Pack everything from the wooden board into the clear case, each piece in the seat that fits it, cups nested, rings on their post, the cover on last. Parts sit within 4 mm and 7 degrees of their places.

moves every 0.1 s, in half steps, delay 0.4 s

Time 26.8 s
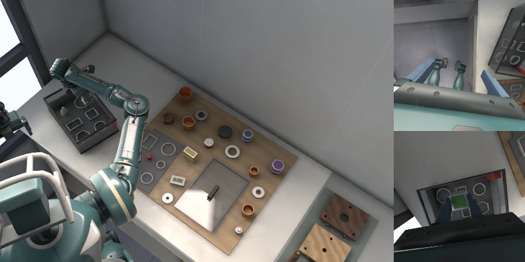C560 R403861502520596518563501422036e461820460 L354843440500600500582500558110e315797377

R500500500500498500500
hold
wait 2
R502506499
R502516499
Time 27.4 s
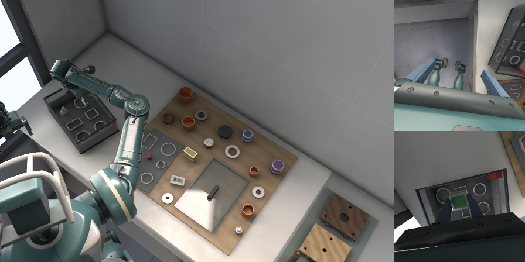C560 R403862502519596518563502423036e461820460 L354843440500600500582500558110e315797377

R502532499
R502544499500498500500
R500552500
R500554500
R500552500
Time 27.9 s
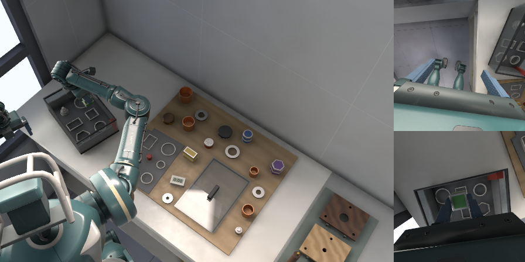C560 R403865502519596518563502423036e461821460 L354843440500600500582500558110e315797377

R500548500
R500536500
R499524498
hold
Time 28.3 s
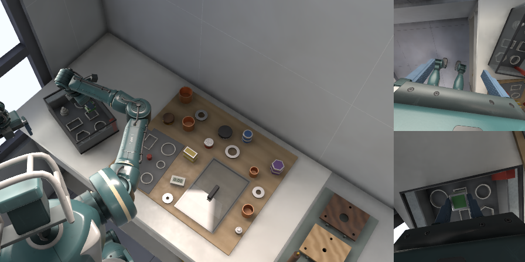C560 R403876502519596518564502423036e462825460 L354843440500600500582500558110e315797377

R500502500
hold
hold
hold
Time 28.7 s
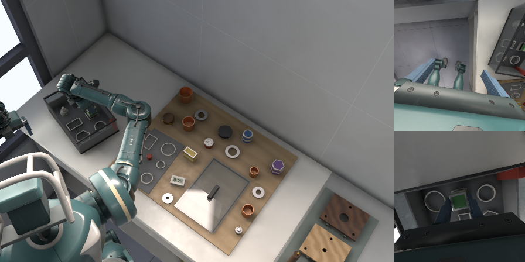C560 R403883501519596518564502423036e462829460 L354843440500600500582500558110e315797377

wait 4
R500502500
R498504501500502500500
R498508501
R500510500
R500510500
R500510500
R500510500
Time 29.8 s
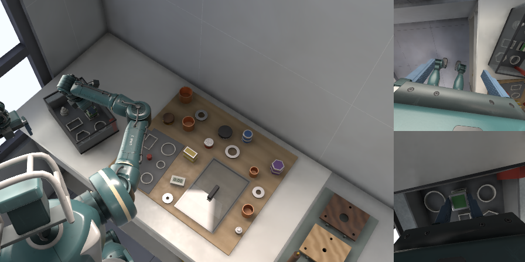C560 R403883502519597518564502423036e462829460 L354843440500600500582500558110e315797377

R500512500
R500510500
hold
hold
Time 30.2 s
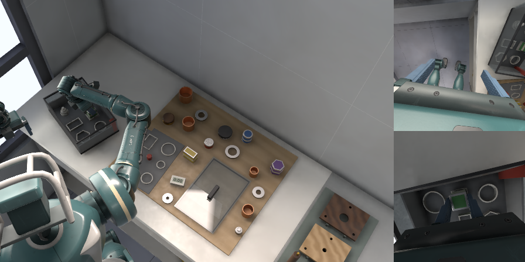C560 R403886502519597518564502423036e462830460 L354843440500600500582500558110e315797377

R500502500500500500506
hold
hold
hold
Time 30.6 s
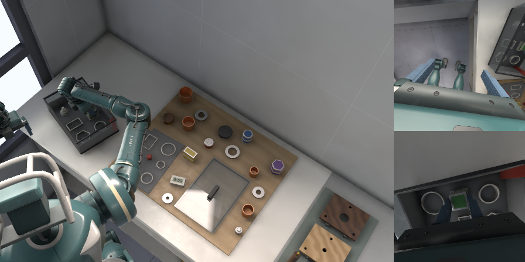C560 R403887502519597518564502423036e462831459 L354843440500600500582500558110e315797377

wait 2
R500486500e501486502
R500470500
R502446499500498500500
R509430495499496498503
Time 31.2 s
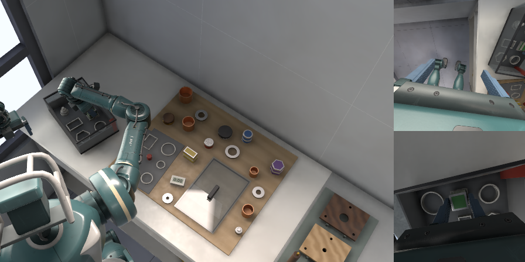C560 R403887502519597518564502423042e462831459 L354843440500600500582500558110e315797377

R531426485496486499500
R552436474491474499500
R568462469491468499500
R569484466489466499500
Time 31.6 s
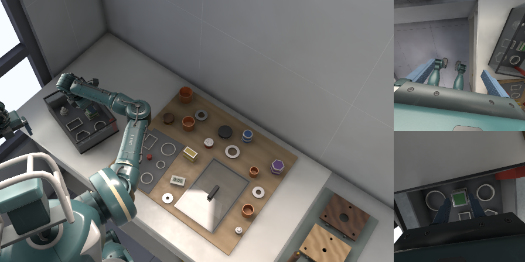C560 R404879501519596518564502423042e462828460 L354843440500600500582500558110e315797377

R571500466489464498500
R573504465489464498500
R573504465489464499500
R573504465491464499500
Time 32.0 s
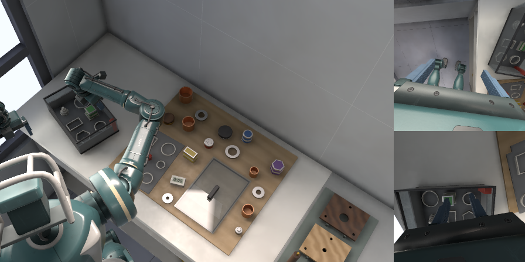C560 R415868496517597517578498437045e474823457 L354843440500600500582500558110e315797377

R571506466491464499500
R571506466491466499500
R573504465492466501500
R571504466492464501500
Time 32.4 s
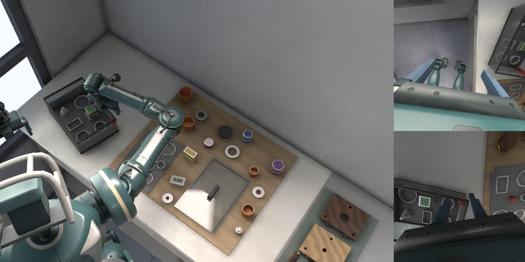C560 R431868489514598514592492462045e491823450 L354843440500600500582500558110e315797377

R571504466492464501500
R571504466492464501500
R571504466492464501500
R571506466492464501500e544494430
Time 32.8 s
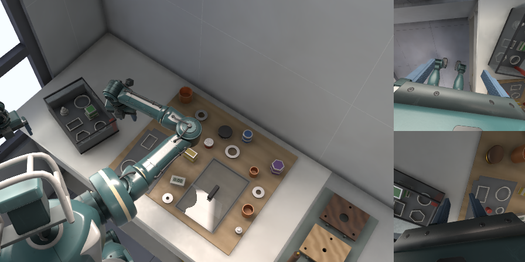C560 R447870481511599512599490488045e506822439 L354843440500600500582500558110e315797377

R573506465494464500500e541496427
R573504465494464502500e534494425
R571504466494462502500e528494427
R573506465494462502500
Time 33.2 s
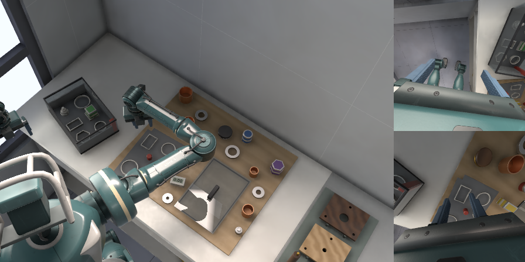C560 R463871474508599508598491516045e517819425 L354843440500600500582500558110e315797377

R571504466494464502500
R573504465494464502500
R571506466494462502500
R571508466497462503500e507504434
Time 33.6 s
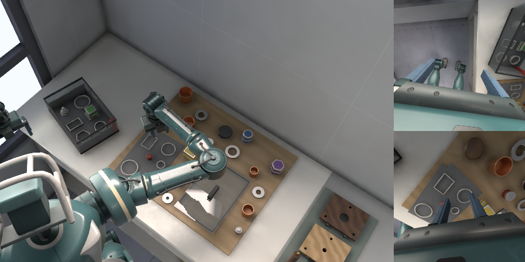C560 R477872467506600506591492540045e525818408 L354843440500600500582500558110e315797377

R569516466497464503500
R564526470497468503500
R544532479496478501500
R522532490498488501500
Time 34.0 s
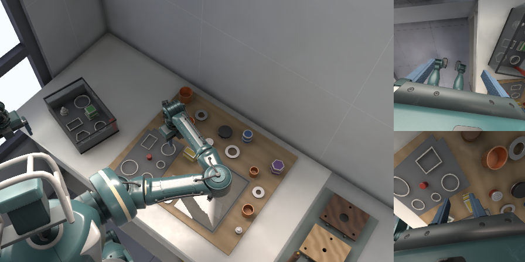C560 R494873459503600502575496566045e529816392 L354843440500600500582500558110e315797377

R508520497
hold
hold
hold
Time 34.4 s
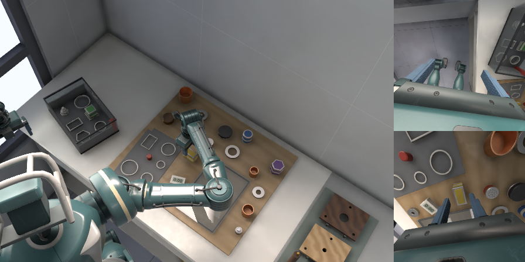C560 R506879454500600500560500580045e529817382 L354843440500600500582500558110e315797377

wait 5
R498510501
R498520501
R500524500
R499524498
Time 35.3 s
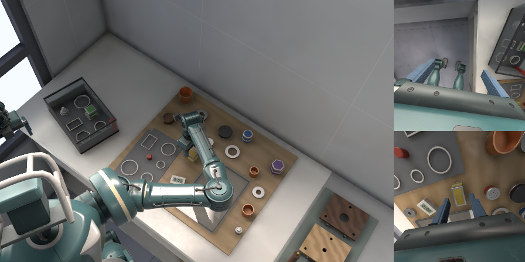C560 R506881454500600500559500581045e529817381 L354843440500600500582500558110e315797377

R500522500
R500518500
R500510500
hold
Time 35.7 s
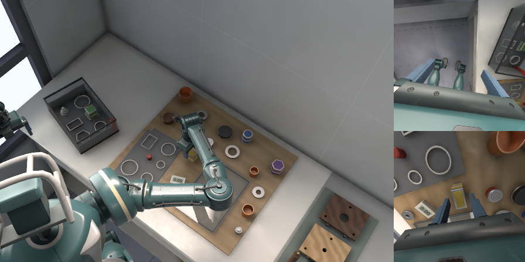C560 R506884454500600500559500581045e529817382 L354843440500600500582500558110e315797377

hold
R500500500500500500480
hold
hold
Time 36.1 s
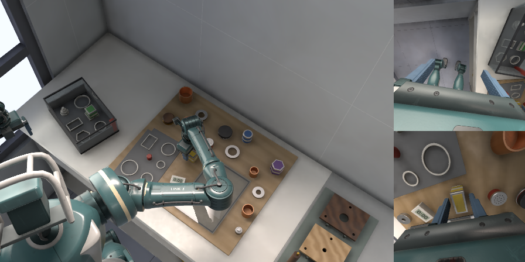C560 R506888454500600500559500581045e529818382 L354843440500600500582500558110e315797377

hold
hold
hold
hold
hold
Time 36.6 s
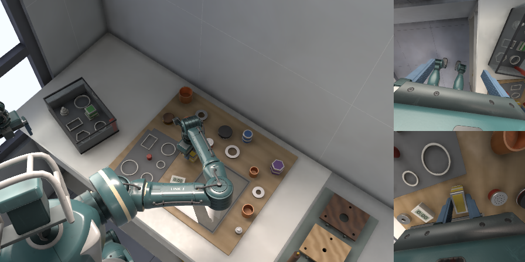C560 R506888454500600500559500581031e529817382 L354843440500600500582500558110e315797377

R500482500e499506498
R496460501e500502494
R477438508500492500500e500498506
R455428515500484500500e499496528
R425440523500476500500e499496547
R406460529500472500500e496502569
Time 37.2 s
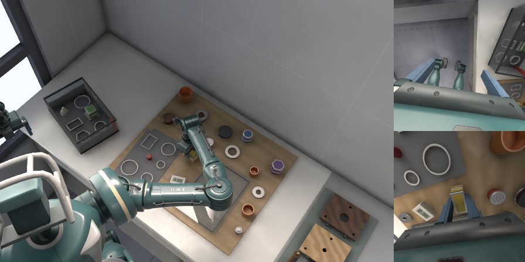C560 R506885454500600500559500581028e529818382 L354843440500600500582500558110e315797377

R397476533500468500500e490504584
R393484534500466500500e485506592
R394488531500466500500
R394486531500466500500
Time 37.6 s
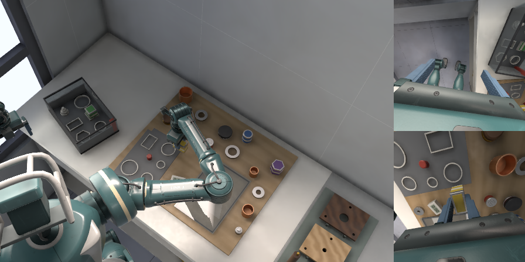C560 R494872457500600501548499588028e529817387 L354843440500600500582500558110e315797377

R394486531500466500500
R395486533500466500500
R393486534500466500500
R393486534501466502500
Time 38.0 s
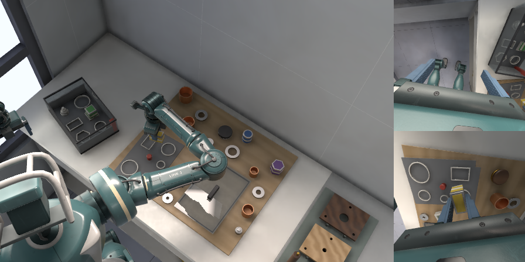C560 R471868464501600501524499597028e525818407 L354843440500600500582500558110e315797377

R394486531501466502500
R393486532500466500500
R395484533500468500500
R393484534501466502500
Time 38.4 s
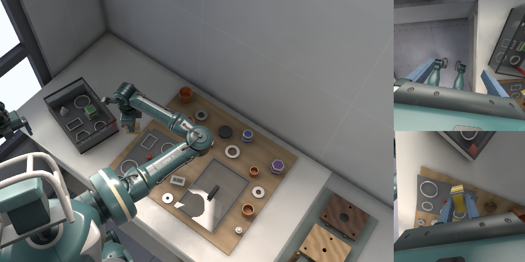C560 R448865470501600501498499600028e514820429 L354843440500600500582500558110e315797377

R395486533501466502500e406494553 Le500502500
R393488532502466499500e400488547
R394492531502468499500
R397502533501468502500
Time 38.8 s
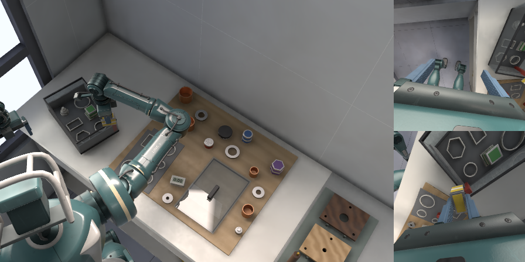C560 R424861477501600501473500596028e496821447 L354843440500600500582500558110e315797377

R411534530501470502500
R429568522500476500500
R455590515502486499500
R478596510503492501500
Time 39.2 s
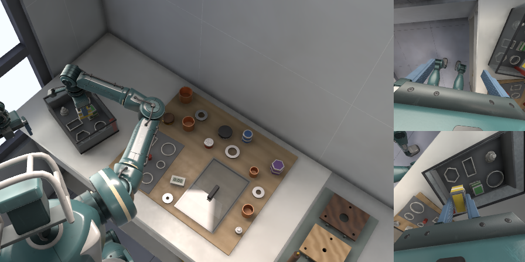C560 R401859484501600501450500586028e474820457 L354843440500600500582500558110e315797377

R493580504
R498552501
R500526500
hold
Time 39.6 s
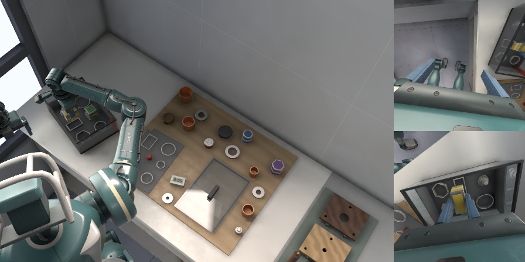C560 R387874488501600501437500578028e458824460 L354843440500600500582500558110e315797377

hold
hold
hold
hold
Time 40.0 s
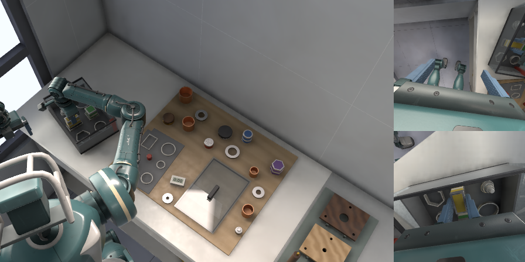C560 R386884488500600501436499577028e457830460 L354843440500600500582500558110e315797377

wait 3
R500502500
R500504500
R500508500
R500510500e502498499
R500510500e500498500
R500512500e500502500
R500500500
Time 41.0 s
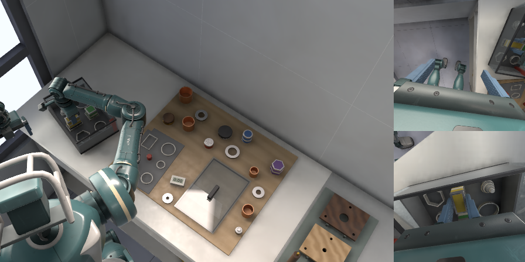C560 R386884488500600501436499577028e458830460 L354843440500600500582500558110e315797377

hold
hold
hold
hold
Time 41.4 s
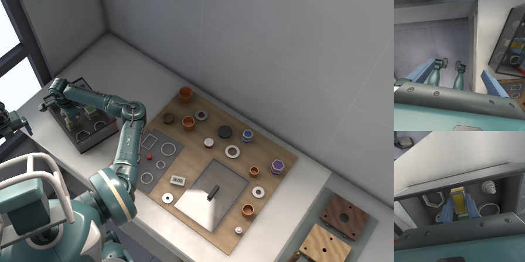C560 R386885488499600501436499577028e458830460 L354843440500600500582500558110e315797377

hold
R500498500
R500496500
hold
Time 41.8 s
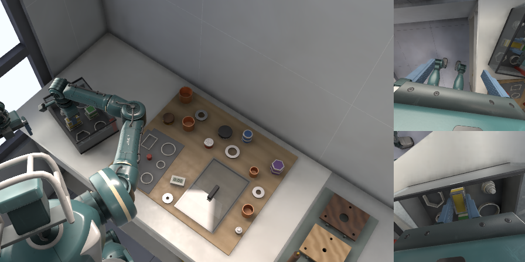C560 R386885488500600501436499577028e458830460 L354843440500600500582500558110e315797377

hold
R500498500
hold
hold
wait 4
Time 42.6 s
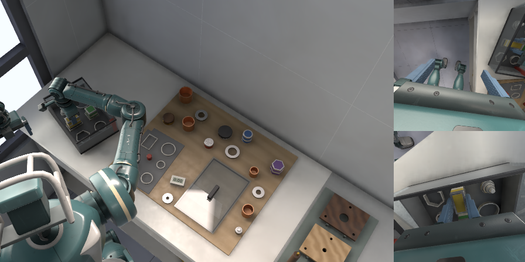C560 R386884488500600501436499577028e458829460 L354843440500600500582500558110e315797377

R500502500
R499504498500502500500
R499508498
R499510498
R500512500
R500500500
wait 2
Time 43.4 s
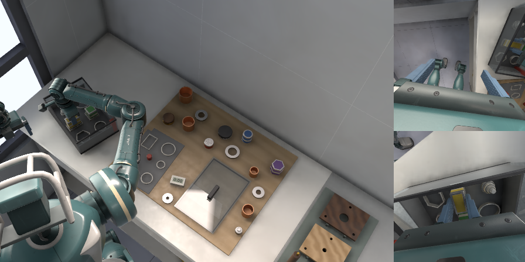C560 R386885488500600501437499578028e458830460 L354843440500600500582500558110e315797377

hold
hold
hold
hold
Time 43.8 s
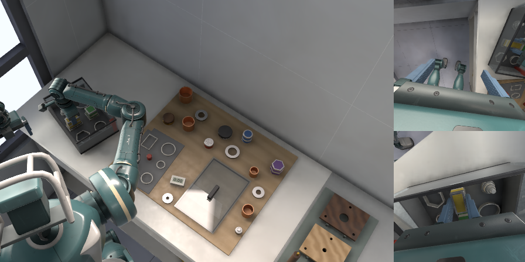C560 R386885488500600501437499578028e458830460 L354843440500600500582500558110e315797377

R500502500
R500504500
R502506499
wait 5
R499504498
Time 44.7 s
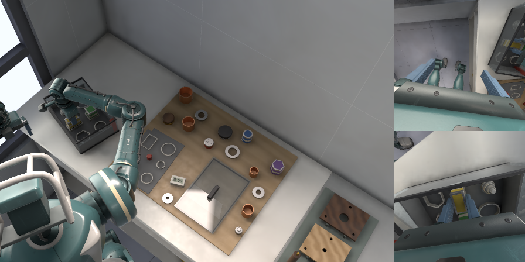C560 R386885488499600502437498578028e458830460 L354843440500600500582500558110e315797377

R500506500
R499506503
R501504502
hold
R503506501
R504504501
R506504500
R506506498
R501506497
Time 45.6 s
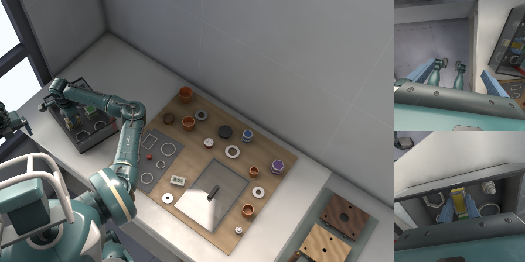C560 R386885488500600501437499578028e458830460 L354843440500600500582500558110e315797377

R500500500
R500500500
R500502500
R500504500
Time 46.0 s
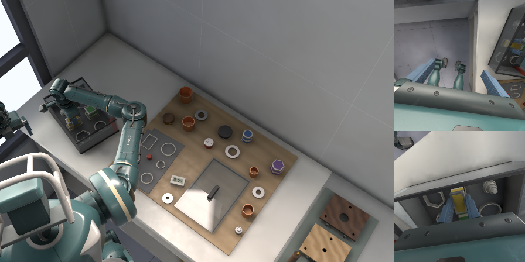C560 R387886488500600501437499578028e458830460 L354843440500600500582500558110e315797377

R500504500
R500504500
R500506500
R500506500
R500504500
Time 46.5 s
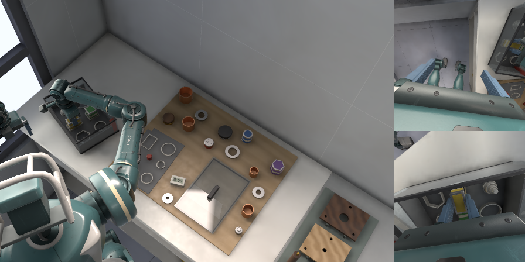C560 R387886488500600501437499578028e458830460 L354843440500600500582500558110e315797377

R500504500
R500506500
R500506500
R500506500
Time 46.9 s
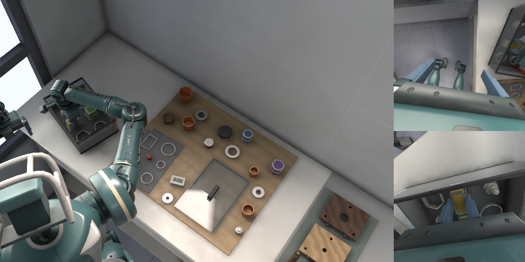C560 R387887488500600501437499578028e458831460 L354843440500600500582500558110e315797377

R500508500
hold
R500508500499500498500
R502506499
R502506499497500499500
hold
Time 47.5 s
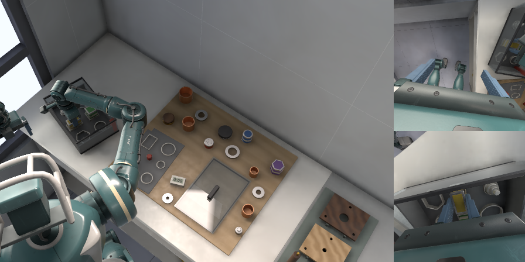C560 R387888488500600501437499578028e458831460 L354843440500600500582500558110e315797377

R500500500502500499500
hold
hold
hold
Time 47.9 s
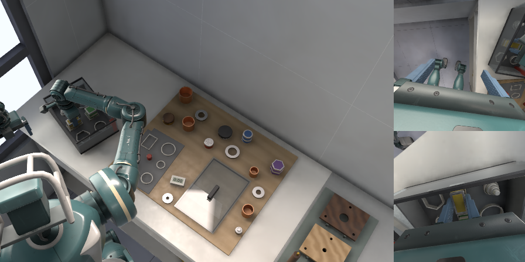C560 R387888488500600500437500578028e458831460 L354843440500600500582500558110e315797377

hold
R500500500500500500506
hold
hold
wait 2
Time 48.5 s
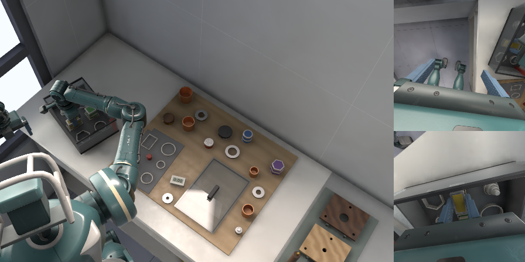C560 R387888488500600501437499578028e458831460 L354843440500600500582500558110e315797377

hold
R500486500
R500470500
R504446501
R513428500498502501523
R539424497498506501500
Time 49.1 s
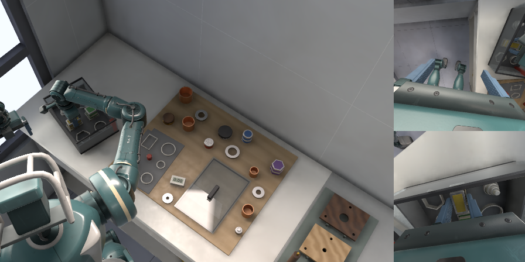C560 R387888488500600501437499578034e458831460 L354843440500600500582500558110e315797377

R570436493500510500500
R592460492500514500500
R605486492500514500500
R609500491500514500500
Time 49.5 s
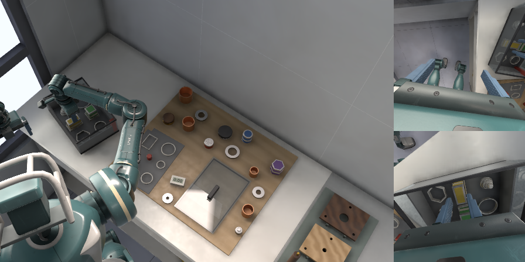C560 R388877488500600501437500578037e459827460 L354843440500600500582500558110e315797377

R611504490499516498500
R607504491497516499500
R609504491498516501500
R607504491500514500500
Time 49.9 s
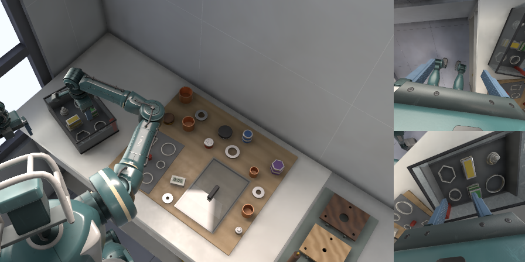C560 R407868487500600501445499583057e476824457 L354843440500600500582500558110e315797377

R609504491500514500500
R608504489500516500500
R609504491500516500500
R611504490499516498500
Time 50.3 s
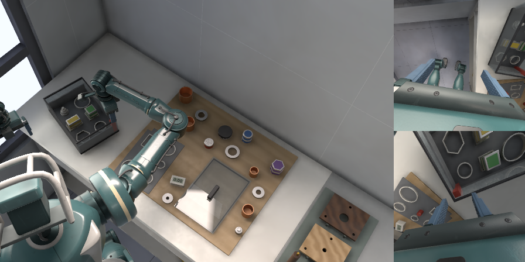C560 R431869485500600501455499589057e496824447 L354843440500600500582500558110e315797377

R609504491499516498500
R607504491500514500500e540492438
R607504491500514500500e535496440
R609504491500516500500e529492442
